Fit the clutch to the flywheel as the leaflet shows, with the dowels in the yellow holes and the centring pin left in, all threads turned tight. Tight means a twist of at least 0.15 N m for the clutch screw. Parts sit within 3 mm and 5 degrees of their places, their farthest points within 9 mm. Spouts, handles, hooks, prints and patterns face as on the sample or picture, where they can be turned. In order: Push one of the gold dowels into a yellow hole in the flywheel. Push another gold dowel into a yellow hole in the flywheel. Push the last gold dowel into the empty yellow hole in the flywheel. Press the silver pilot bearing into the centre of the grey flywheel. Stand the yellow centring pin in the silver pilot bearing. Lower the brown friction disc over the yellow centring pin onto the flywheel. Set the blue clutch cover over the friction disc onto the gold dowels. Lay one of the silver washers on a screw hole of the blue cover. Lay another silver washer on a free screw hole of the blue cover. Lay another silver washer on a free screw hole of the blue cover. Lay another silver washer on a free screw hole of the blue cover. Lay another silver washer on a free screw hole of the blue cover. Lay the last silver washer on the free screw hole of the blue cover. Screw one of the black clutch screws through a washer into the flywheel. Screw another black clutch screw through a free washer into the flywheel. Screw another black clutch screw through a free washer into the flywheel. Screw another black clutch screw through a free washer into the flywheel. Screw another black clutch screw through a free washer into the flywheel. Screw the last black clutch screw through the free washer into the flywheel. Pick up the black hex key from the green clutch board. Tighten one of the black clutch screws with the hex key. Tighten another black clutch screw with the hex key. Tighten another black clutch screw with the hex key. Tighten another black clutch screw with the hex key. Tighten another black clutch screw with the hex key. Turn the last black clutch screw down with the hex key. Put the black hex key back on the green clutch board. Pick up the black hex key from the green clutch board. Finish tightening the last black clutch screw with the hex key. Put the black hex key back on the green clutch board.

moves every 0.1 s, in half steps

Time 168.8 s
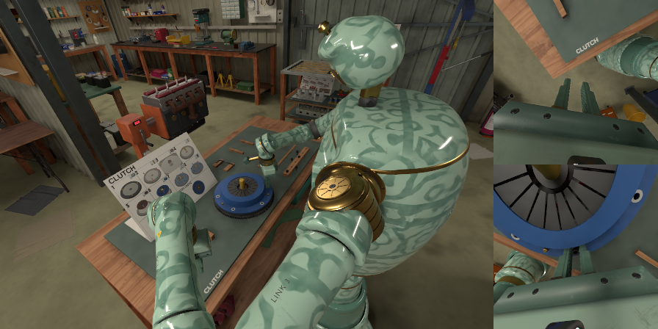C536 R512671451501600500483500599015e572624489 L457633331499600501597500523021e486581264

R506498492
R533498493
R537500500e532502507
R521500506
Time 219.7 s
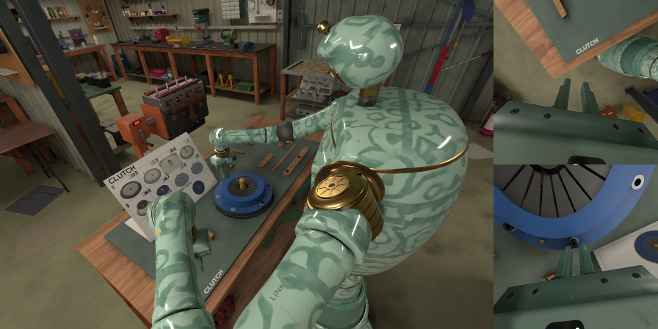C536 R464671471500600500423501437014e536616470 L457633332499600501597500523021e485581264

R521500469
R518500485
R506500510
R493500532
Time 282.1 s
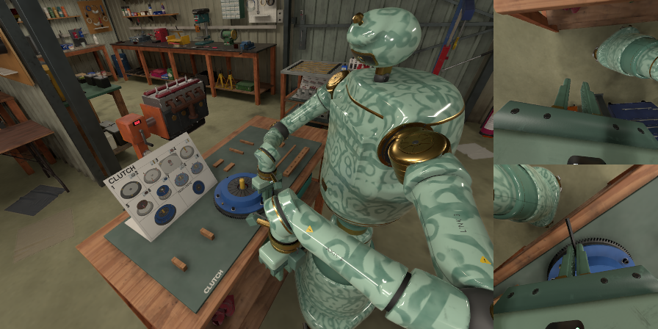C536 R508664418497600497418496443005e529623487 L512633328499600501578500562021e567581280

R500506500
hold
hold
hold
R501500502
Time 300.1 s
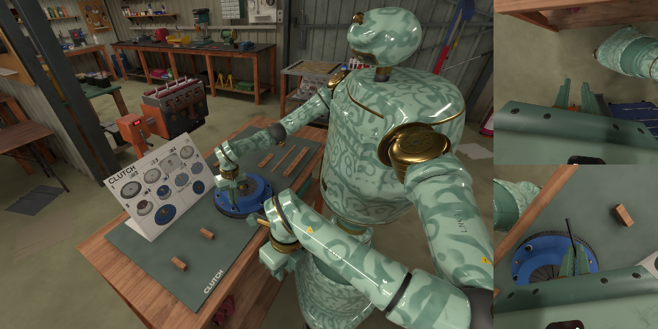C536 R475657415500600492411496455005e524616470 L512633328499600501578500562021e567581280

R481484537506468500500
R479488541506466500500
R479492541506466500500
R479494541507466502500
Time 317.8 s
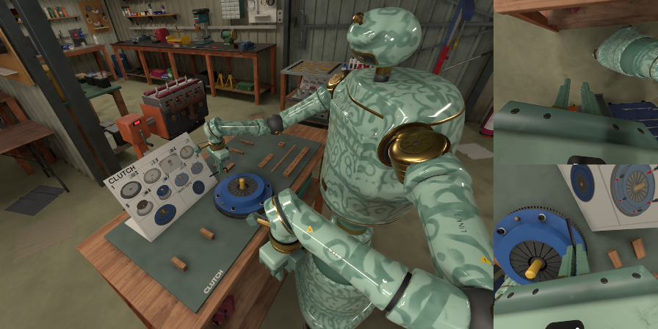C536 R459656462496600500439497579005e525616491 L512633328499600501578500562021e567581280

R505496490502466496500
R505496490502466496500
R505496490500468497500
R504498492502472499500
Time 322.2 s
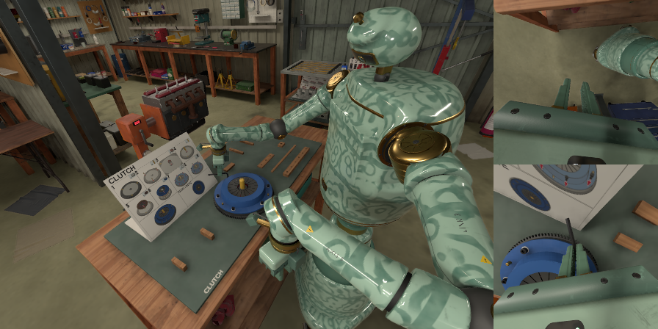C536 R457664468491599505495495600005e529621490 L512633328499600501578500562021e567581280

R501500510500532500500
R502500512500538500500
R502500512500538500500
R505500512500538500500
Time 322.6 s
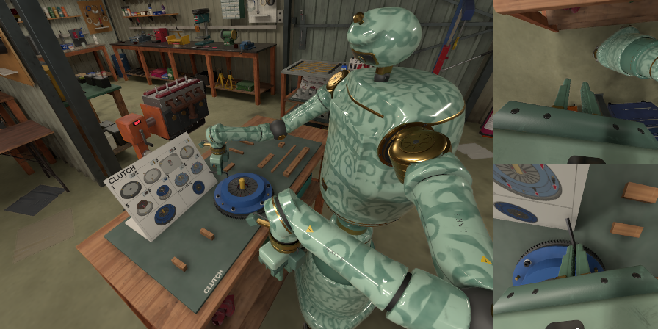C536 R457665471493599507524495597005e529621489 L512633328499600501578500562021e567581280

R503500510501536502500
R502500506500520500500
R501500502500506500500
hold
hold
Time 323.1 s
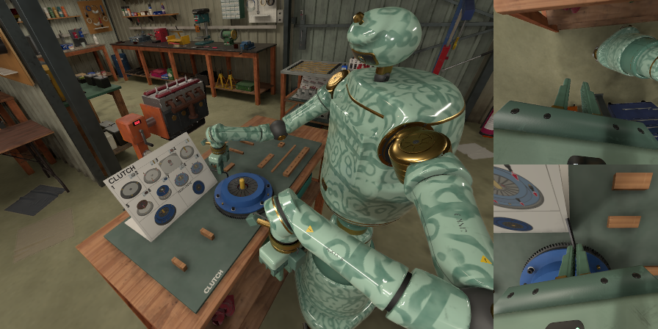C536 R457665472493599508537495593005e529622489 L512633328499600501578500562021e567581280

R504500505500516500500
R505500509500532500500
R508500509500538500500
R508498509500538500500
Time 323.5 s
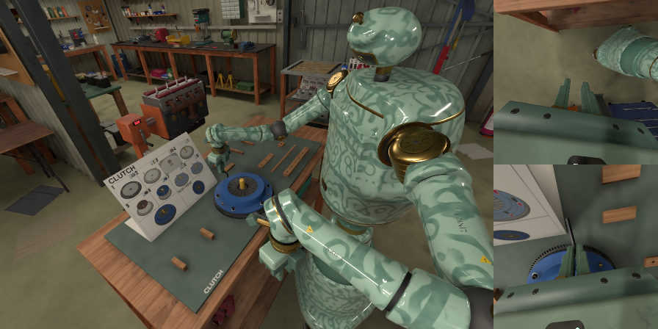C536 R458665473495599509554495584005e529622488 L512633328499600501578500562021e567581280

R508498509500538500500
R509498508500536500500
R507498505500522500500
hold
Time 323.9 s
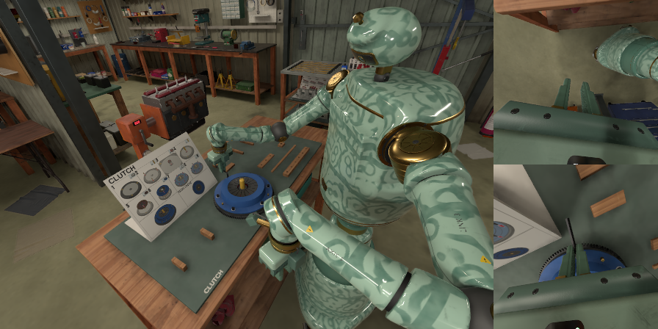C536 R460665475497599510572495569005e530624487 L512633328499600501578500562021e567581280

R502498499500500500500
hold
R503500500500502500500
R505500503500516500500
R508500506500530500500
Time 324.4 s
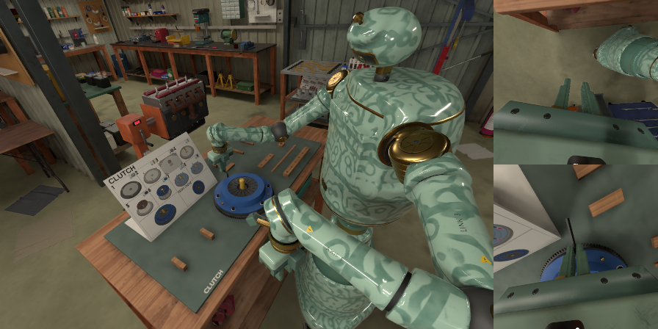C536 R460664475497599511576495564005e530624487 L512633328499600501578500562021e567581280

R511500507500536500500
R511500507500538500500
R511500504500538500500
R511500504500536500500
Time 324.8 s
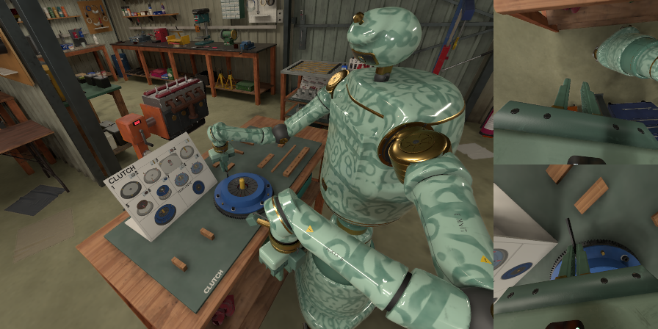C536 R462664477500599511591496540005e531625485 L512633328499600501578500562021e567581280

R507500502499522498500
hold
hold
R506498500500516500500
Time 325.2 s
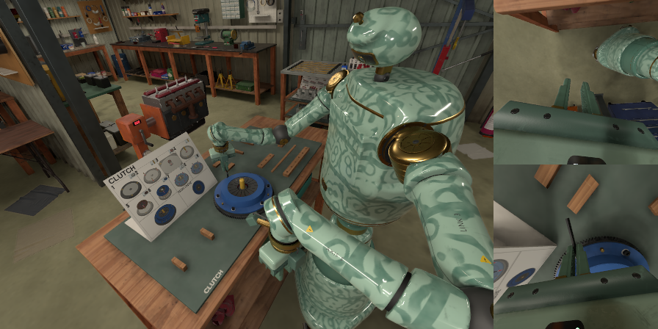C536 R463665477501599511595495531005e531626484 L512633328499600501578500562021e567581280

R511498501500532500500
R511498501500538500500
R513498500500538500500
R513498500500538500500
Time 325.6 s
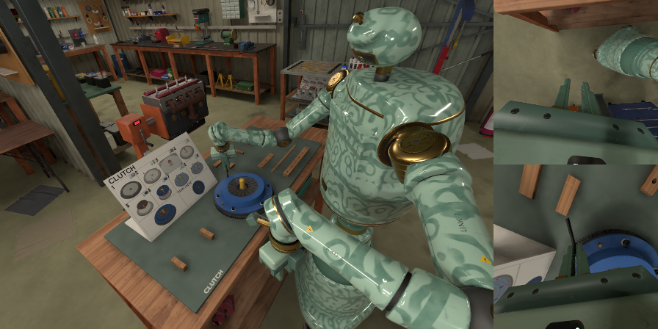C536 R465665477504599511600496505005e533627481 L512633328499600501578500562021e567581280

R512498498500536500500
R507498499500522500500
hold
hold
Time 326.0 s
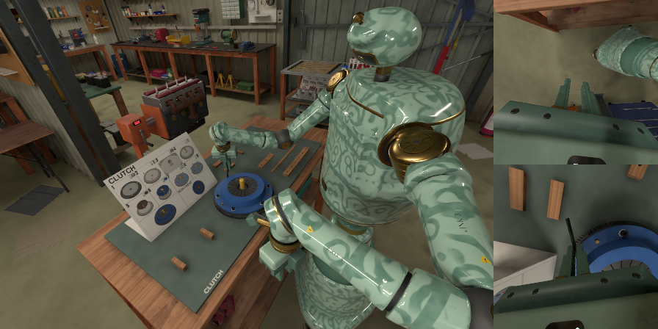C536 R467664477505599510599496487005e533628479 L512633328499600501578500562021e567581280

R504498499498516501500e504506473
R510498497498532501500e507508450
R512498495500538500500e506504445
R512498495500538500500e503498445
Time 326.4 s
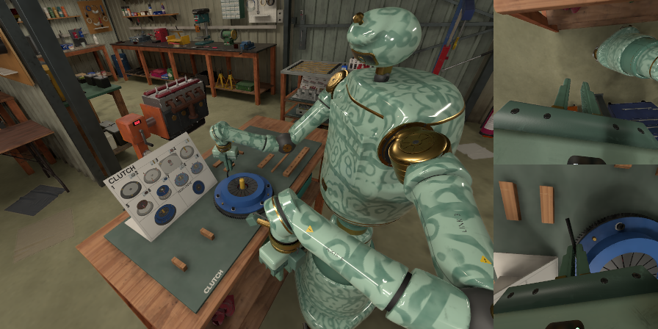C536 R468664477506599509596497472005e534630470 L512633328499600501578500562021e567581280

R512498495500538500500e504494442
R510500494499536498500e502490446
R507500496499522498500e500492469
Re501498489
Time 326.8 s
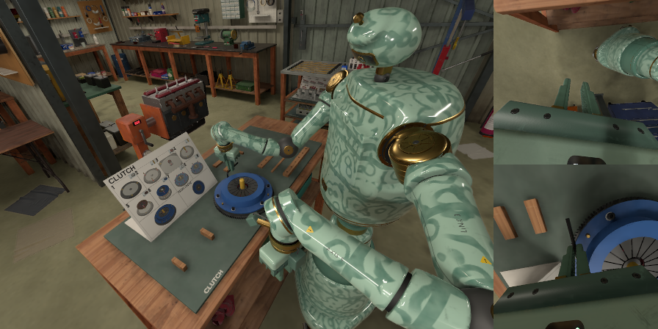C536 R470664476509599507585496447005e535628460 L512633328499600501578500562021e567581280

hold
hold
R500498500500496500500
R500498500500494500500
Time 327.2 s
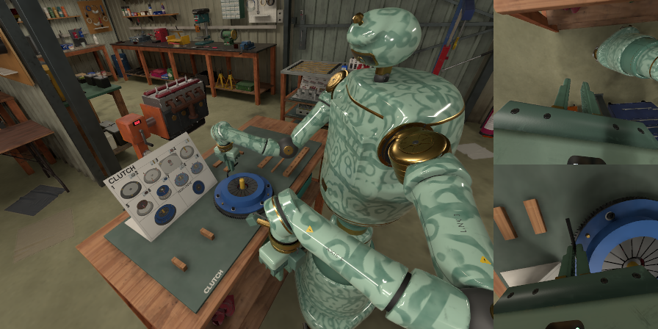C536 R470664476509599507585496448005e535628460 L512633328499600501578500562021e567581280

R500496500500494500500e499496493
R500494500e498494488
R500492500e498494488
R500490500e497492487
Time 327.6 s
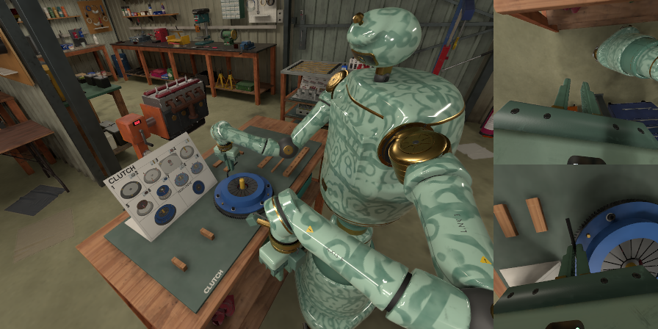C536 R470664476509599507586496450005e534627458 L512633328499600501578500562021e567581280

R500480500498500501500e496488480
R501470502e495484473
R505466506497500505500e498486470
R509470511492500509500e504492473
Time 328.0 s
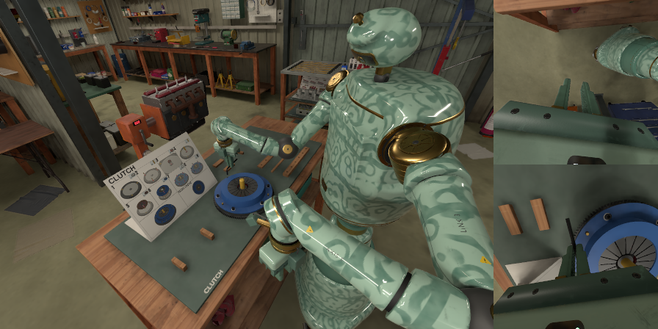C536 R470658476506600505587497450005e534624453 L512633328499600501578500562021e567581280

R509486511492500509500e508500485
R506502508495500507500e509506495
R503516503498500504500
R501524502
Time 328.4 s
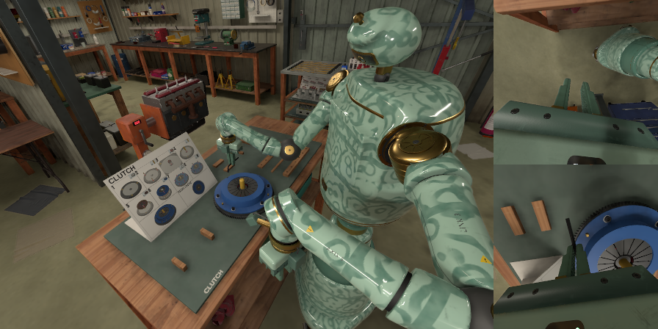C536 R472657478501600501587500450005e536625451 L512633328499600501578500562021e567581280

R500516500
hold
hold
R495504494505498493500
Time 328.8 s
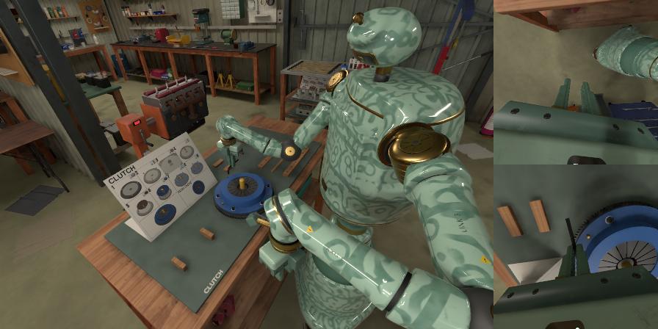C536 R472660478500600501587500450005e536627452 L512633328499600501578500562021e567581280

R491510489510496487500
R492512491508496488500
R496510495
R500506500
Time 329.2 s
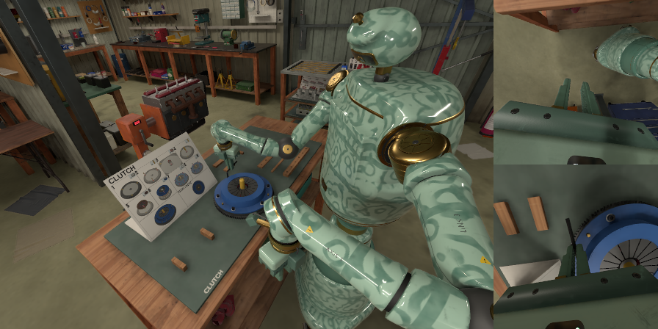C536 R470663476508599506588496452005e534625454 L512633328499600501578500562021e567581280

R501504502500500500500
R500504500
R502506499
R502504499
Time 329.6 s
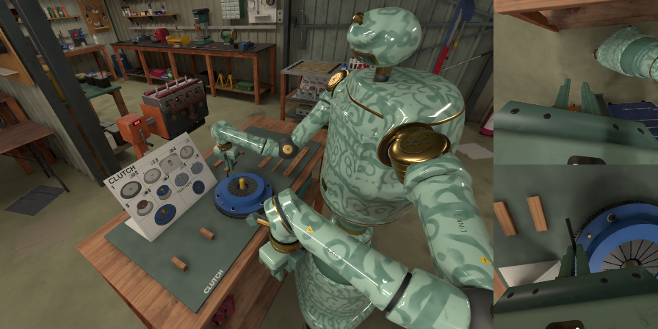C536 R470664476508599506588496452005e534625454 L512633328499600501578500562021e567581280

hold
hold
R504500499500514500500
R507502496500526500500
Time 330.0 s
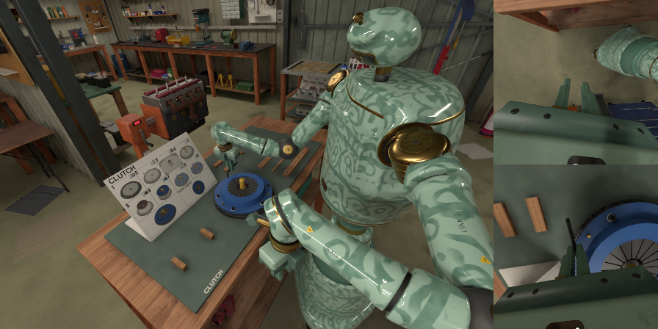C536 R470664476508599506585496448005e534625454 L512633328499600501578500562021e567581280

R508500494500530500500
R509500492500532500500
R508500494499530498500
R506500495499522498500
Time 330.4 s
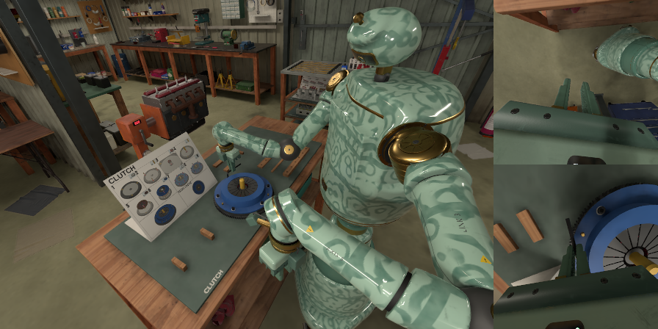C536 R472664474509599504571496429005e535624450 L512633328499600501578500562021e567581280

R503500497500510500500
hold
hold
R497498503500484500500
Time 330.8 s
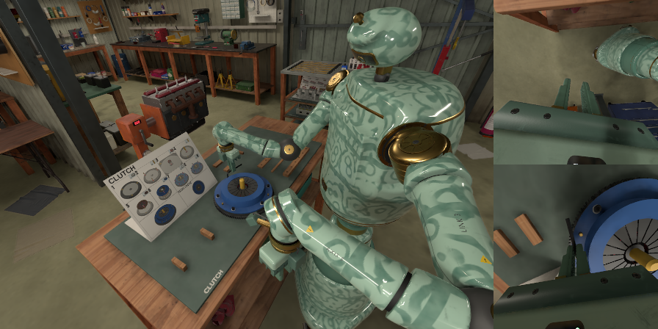C536 R472664474509599504567497426005e535624449 L512633328499600501578500562021e567581280

R494498505500472500500e499508517
R495498504500480500500
R498496501498492501500
R500492500
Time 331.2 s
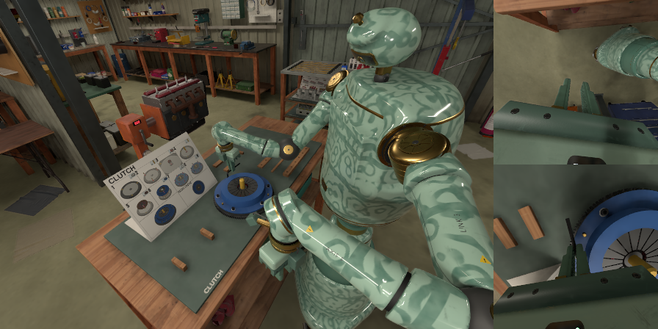C536 R471664475509599505577496437005e534625452 L512633328499600501578500562021e567581280

R500488500
R501480502
R500472506499504498500
R498476510497512497500e481472490
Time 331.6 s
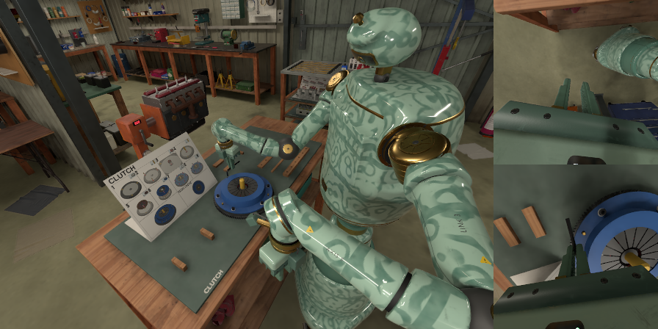C536 R471660475509599504577496436005e533622450 L512633328499600501578500562021e567581280

R494488515496522495500e476468494
R491496521493528495500e473466502
R489500525490532495500e471466509
R489502525490534495500e472466513
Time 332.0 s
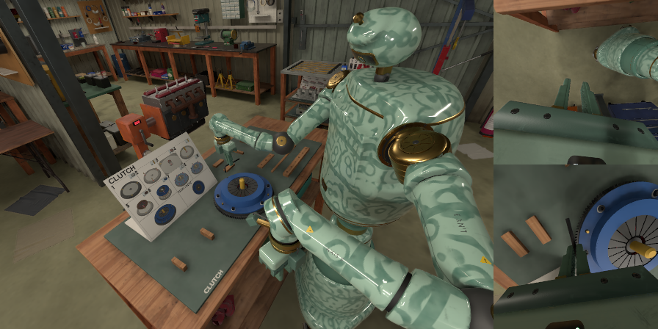C536 R469659480513599496562489422005e527615450 L512633328499600501578500562021e567581280

R489502525490534495500e473466518
R489502525490534495500e476468521
R489504525490534498500e476470521
R488504526490534498500e478472524
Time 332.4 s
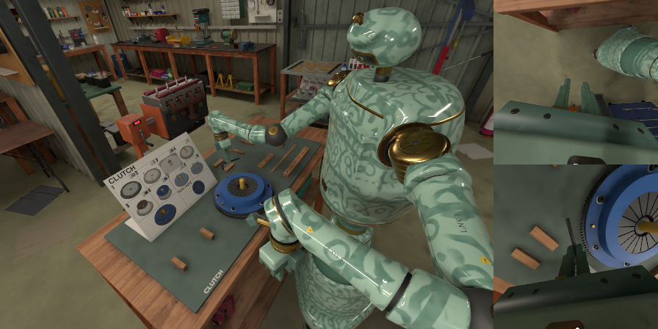C536 R467660485514598485539480410005e521608455 L512633328499600501578500562021e567581280

R488504526489534499500e479468525
R488506526489534499500e479464525
R487506524490534501500e479464525
R485506526490534501500e482466528
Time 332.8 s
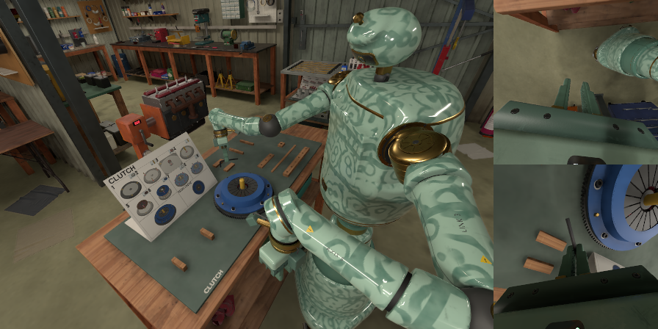C536 R464661491509596473513472405005e516600461 L512633328499600501578500562021e567581280

R485506526488534502500e483466530
R485508526490534503500e486468530
R486508527490534503500e489470533
R485508526490534503500e490470535
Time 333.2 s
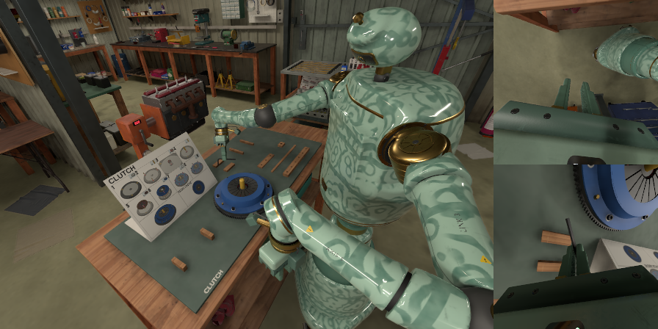C536 R460663496499593464489464407005e513593469 L512633328499600501578500562021e567581280

R485510526490534503500e490472537
R483510527491534505500e493476535
R483510527491534505500e496480532
R485510526492532506500e496484529
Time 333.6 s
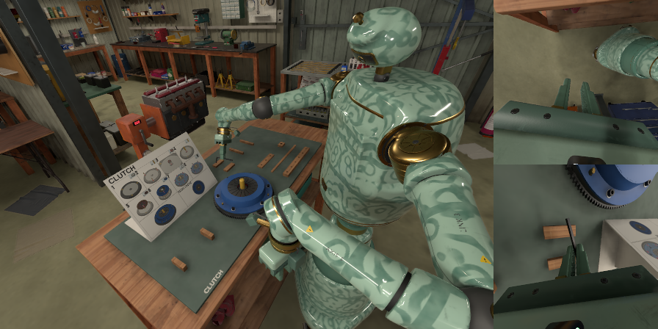C536 R457666501487590459470457415005e512588477 L512633328499600501578500562021e567581280

R487512524492528506500e499488530
R488514520494522505500e502498524
R493516514497516503500e501504517
R498510507498508501500e501504507
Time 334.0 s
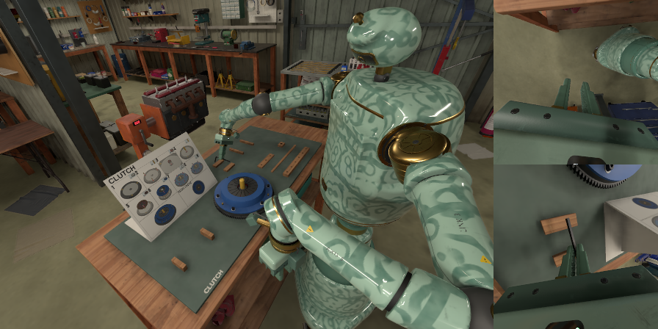C536 R454669506475587458455451426005e512587482 L512633328499600501578500562021e567581280

hold
hold
hold
hold
hold
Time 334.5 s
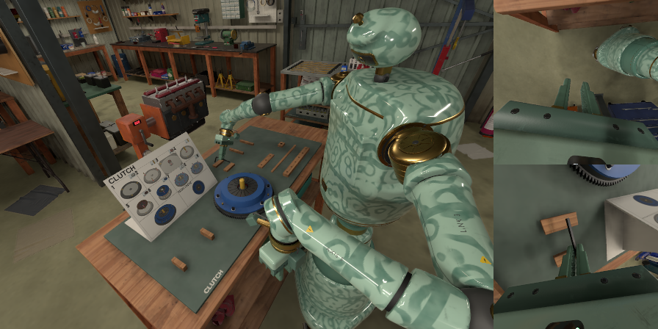C536 R454670507474587458454451426005e512587482 L512633328499600501578500562021e567582280

hold
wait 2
R504506505500502500506
R506514508
R508516509
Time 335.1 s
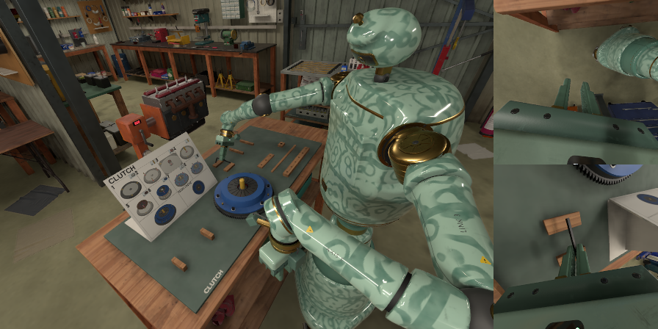C536 R455671508474587458454451426005e512588483 L512633328499600501578500562021e567582280

R507514512
R507518512500500500500
R505520509500500500506
R504518507
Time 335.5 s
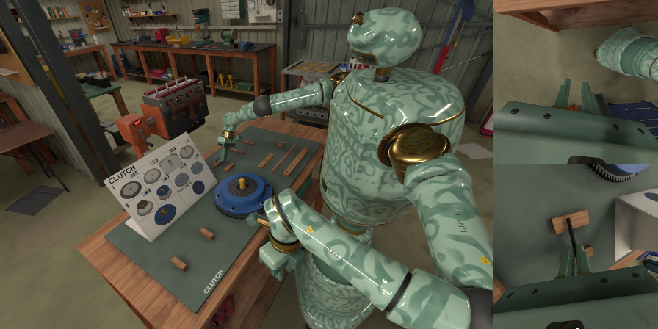C536 R456674510473587458455450426006e513591485 L512633328499600501578500562021e567582280

R503516503500500500506
R503514503
R501514502502500499510
R500506500502500499507
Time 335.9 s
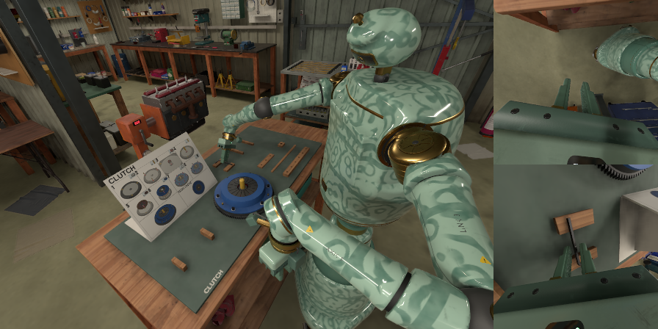C536 R456678510474587458454450426016e514593487 L512633328499600501578500562021e567582280

hold
hold
hold
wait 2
R504492505
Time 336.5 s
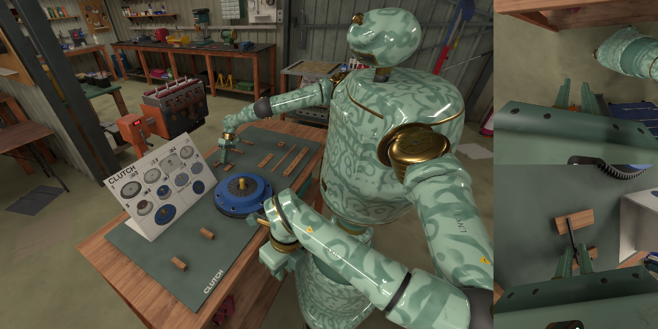C536 R456677510474587458454451426013e514593487 L512633328499600501578500562021e567582280

R506484508500500500537
R508472504
R516462500506500498500
R534450497514500491500
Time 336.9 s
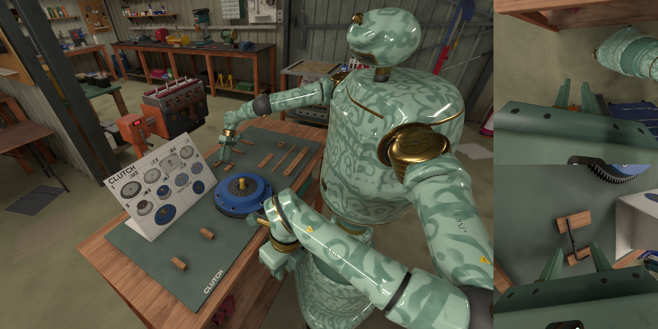C536 R458672511474588460453452426050e512588483 L512633328499600501578500562021e567582280

R553440495521498488500
R566434494524498485500
R571434495527500482500e505442412
R573438496527500482500e511436423
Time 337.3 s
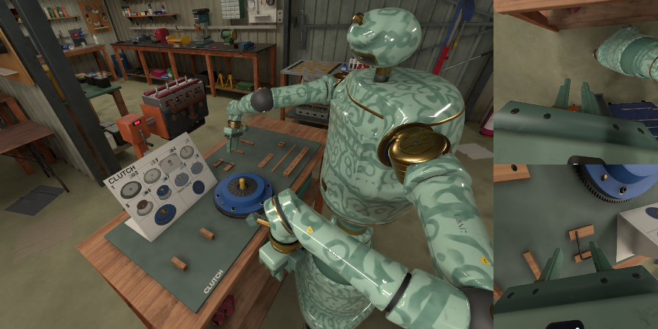C536 R471658510484596476450471419050e511575464 L512633328499600501578500562021e567581280

R573440496529500481500e517428431
R573446496526500481500e521436438
R566454497523500483500e521446451
R550466497518498487500e518448469 Le498500501
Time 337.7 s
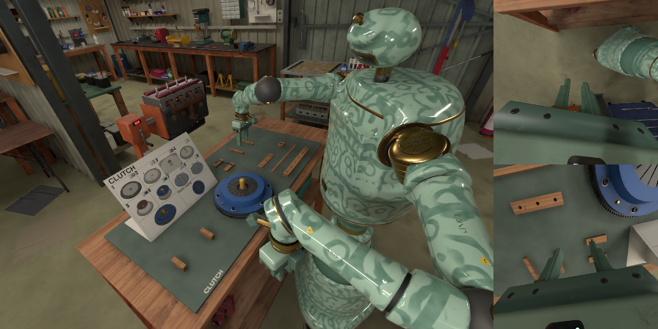C536 R486646509495600494447493416050e515561451 L512633328499600501578500562021e567582280

R533478499512498490500e514454488
R517490501e507470499
R506496500503500497500
hold
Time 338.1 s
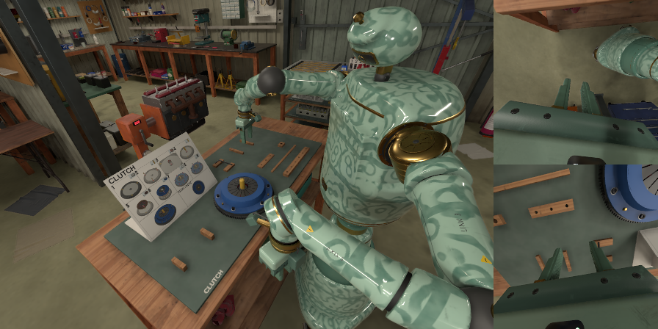C536 R491643508500600500447500415050e517554449 L512633328499600501578500562021e567581280

hold
R512492508
R525482518
R542468528
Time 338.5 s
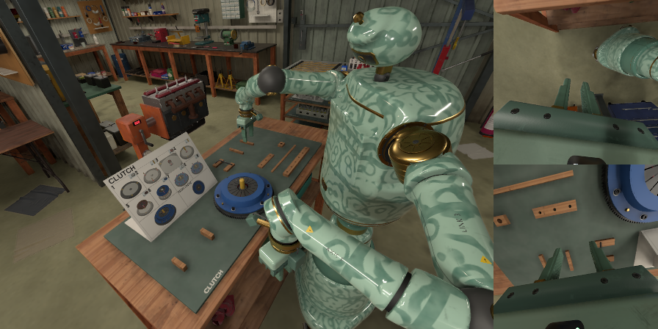C536 R493642510500600501447501415050e518553449 L512633328499600501578500562021e567581280

R554460536
R563458541
R566462544499500498500
R565468542
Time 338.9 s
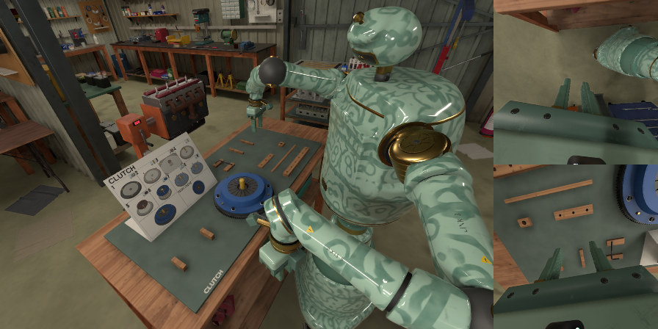C536 R507633518500600500448500415050e518547453 L512633328499600501578500562021e567581280

R559474539
R546482529
R530490520
R513496510
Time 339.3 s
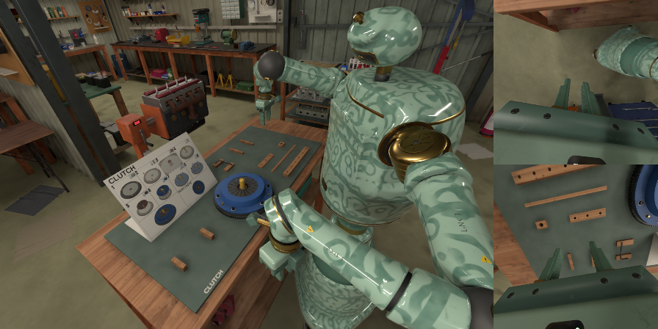C536 R517629525500600500448500415050e518544458 L512633328499600501578500562021e567581280

R505498503
hold
hold
hold
R498500501
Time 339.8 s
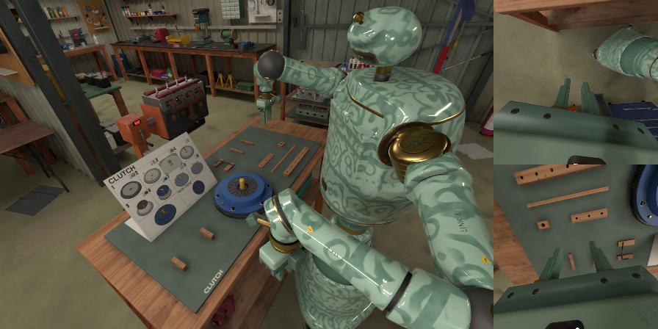C536 R517629525500600500447500415050e518544458 L512633328499600501578500562021e567581280

R497500503501496502500
R495500507500490503500
R492500509500486506500
R489502512501482507500e495510507
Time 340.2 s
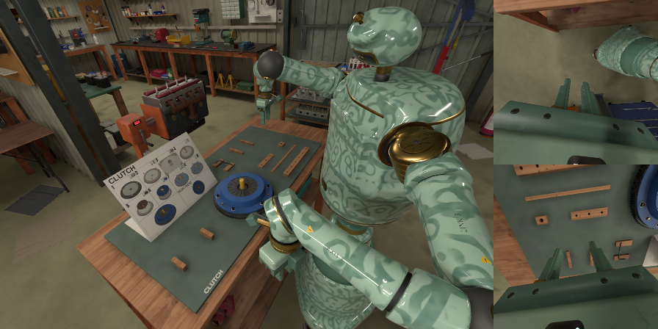C536 R516629527497600500455499411050e517544460 L512633328499600501578500562021e567581280

R484502516504476507500e493518504
R481502518505470509500e491522508
R480502522505464512500e489524509
R477502525507458512500e489528512
